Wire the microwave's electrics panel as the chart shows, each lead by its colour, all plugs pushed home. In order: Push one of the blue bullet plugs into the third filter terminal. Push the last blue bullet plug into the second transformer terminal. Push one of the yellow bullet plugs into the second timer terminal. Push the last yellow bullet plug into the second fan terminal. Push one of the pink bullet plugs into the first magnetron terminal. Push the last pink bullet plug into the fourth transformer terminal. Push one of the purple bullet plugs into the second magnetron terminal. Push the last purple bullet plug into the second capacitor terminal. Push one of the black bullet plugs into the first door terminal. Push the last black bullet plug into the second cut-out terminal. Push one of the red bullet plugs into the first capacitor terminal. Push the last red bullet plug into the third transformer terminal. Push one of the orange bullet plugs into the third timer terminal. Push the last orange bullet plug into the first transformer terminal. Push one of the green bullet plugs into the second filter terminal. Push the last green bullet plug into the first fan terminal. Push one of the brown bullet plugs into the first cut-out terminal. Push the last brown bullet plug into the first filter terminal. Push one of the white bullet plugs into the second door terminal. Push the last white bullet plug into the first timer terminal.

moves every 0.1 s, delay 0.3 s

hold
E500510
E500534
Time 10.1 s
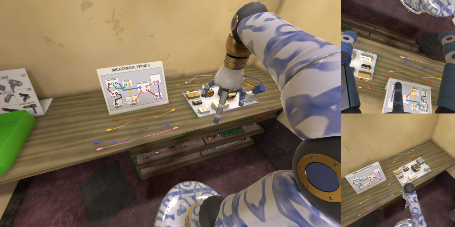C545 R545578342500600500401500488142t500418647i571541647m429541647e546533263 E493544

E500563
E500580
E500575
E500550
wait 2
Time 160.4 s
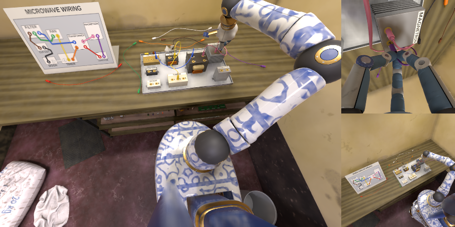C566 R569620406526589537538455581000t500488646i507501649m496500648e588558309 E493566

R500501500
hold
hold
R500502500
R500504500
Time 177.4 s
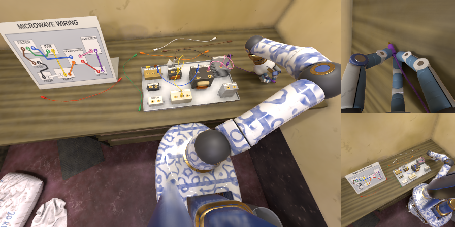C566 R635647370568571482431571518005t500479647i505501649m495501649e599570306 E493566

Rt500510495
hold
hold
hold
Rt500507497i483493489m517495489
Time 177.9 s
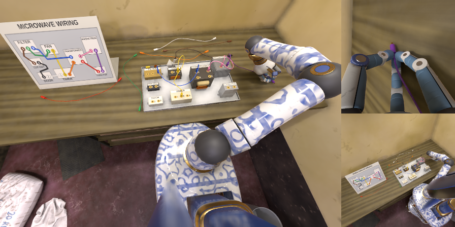C566 R635647370568571482431571518002t500483645i504499648m496498648e599570306 E493566

R500497500501500500500t500506497i484494490m517495490
R500488500503502500500
R499476499507505501500i484493490
R496462498512509503500
R488454495517513505500
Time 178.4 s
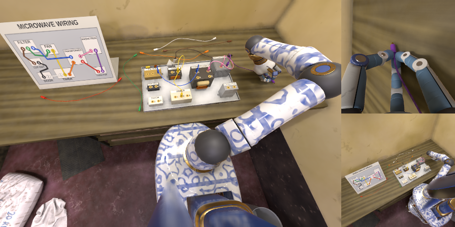C566 R635646370568571483431570519002t500482645i504500648m495498648e599570306 E493566

R475454489521517506500t500507497i483492489m518494489e493473469
R463458484523520507500t500509496i481492487m520494487e491473465
R456464482524522509500t500510495i479491485m521493486
R452467481523523510500
R451470480522523511500
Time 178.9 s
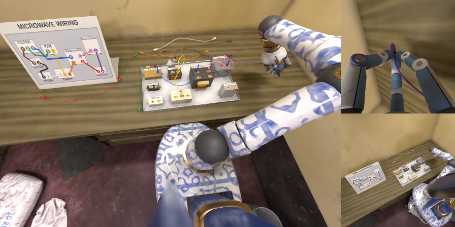C566 R628626367560580490435555552002t500482645i504500648m496498648e596559296 E493566

R450474480521524512500t500510496m521493486
R451480480520525513500e487485466
R451486480519526514500e490491466
R451492480518526515500i480490486e491494467
R454499481517525516500e493498468
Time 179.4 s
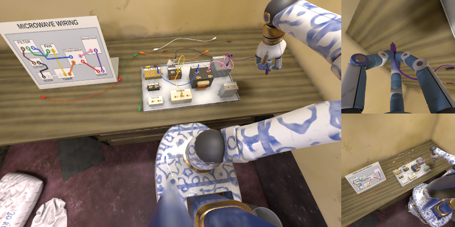C566 R602610357543590504459515590002t500483645i504500648m495497647e588545276 E493566

R463510484514524515500e498502473
R474520489512521514500
R486523495508514511500
R496520498505508507500
R500511499502504504500t500509496i481490486m521494487
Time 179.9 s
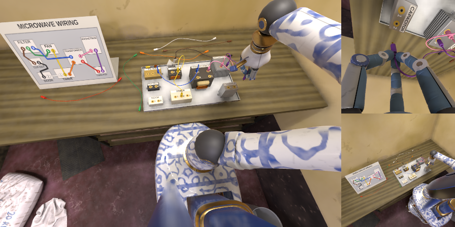C566 R579610348525595518503481598001t500483645i503500648m496497647e583542260 E493566

Rt500505497i486492490m516497491
R500500500
Rm517497491
R499501500500500498500t500505498i485492490m516498491
R498503500500500495500t500503499i488494493m513500494
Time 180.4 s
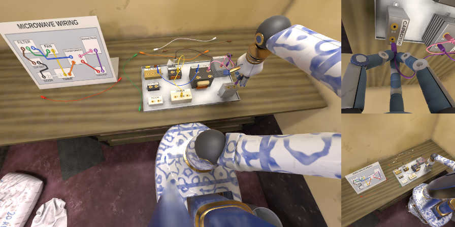C566 R577616347518596522516475596002t500483645i503501648m495496647e584544256 E493566

R496505500499501492500
R495505499499501491500
R496504499500501493500
R500504500500500496500
R503504501
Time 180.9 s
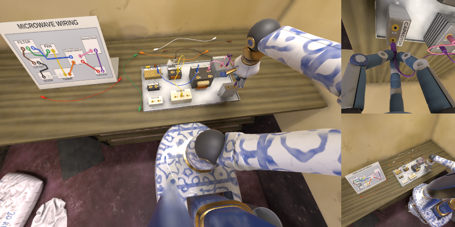C566 R576618347526594521515475596003t500482645i504502649m495496647e581541257 E493566

R503503501e503501502
R502502501e504502501
R502502501
hold
R501501500
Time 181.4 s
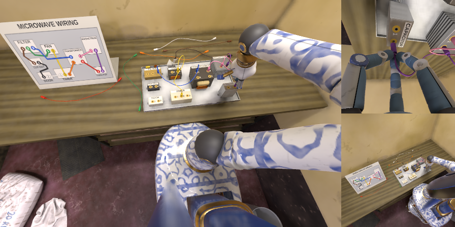C566 R576620347531593520514474596003t500482645i504502649m495496647e578539259 E493566

R501502500
R501503500
R500504500
Rt500504499i487493492m515499493
Rt500505498i485492490m516498491
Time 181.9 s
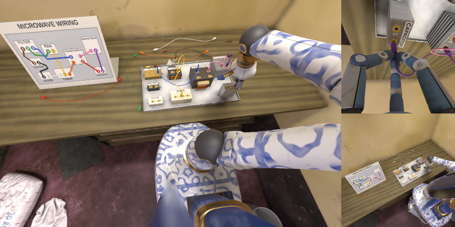C566 R577621347531593521514474596003t500482645i504502649m495496647e578539260 E493566

Rt500506498i484491489m518497490
Rt500507497i482490488m520496489
R500501500499500502500t500507497i483490488m519496489
R499503497495500508500t500506499i490494492m512500493
R500505496491500513500t500504501i501501497m501507498
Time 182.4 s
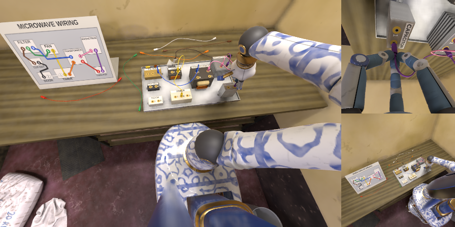C566 R577622347531593520514474596002t500484645i503502648m495496647e578539260 E493566

R501504498489500516500t500503502i507504498m495510499e524515512
R502502500490500516500i509503499m493508500
R501502501494500510500t500501501i509501500m495506501
Ri507500501
Ri505500500
